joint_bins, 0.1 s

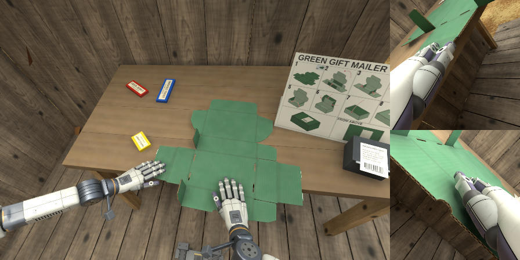R joints 41 57 -73 132 -2 -61 74, 483 -146 755, 38 10 -92, 89 22 39, 27, tips 56 104 74, 27 140 100, 5 150 105, -18 142 100, -40 124 84. L joints 77 64 -104 112 61 -13 14, 527 178 748, 22 -23 -95, -64 70 -32, 35, tips 56 -104 74, 26 -149 90, 4 -160 93, -18 -150 91, -40 -123 84. Torso joints 564. Base. Camera 256 -143 1533, 58 18 -80, 16 -98 -10

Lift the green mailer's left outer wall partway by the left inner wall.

128 128 128 128 128 128 128 31 128 128 128 128 128 128 128 129 127 128 128 128 128 128 128 115 131 141 136 105 119 150 54 128 128 128 128 130 130 128 128 128 127 128 127 128 128 128 128 128 128 128
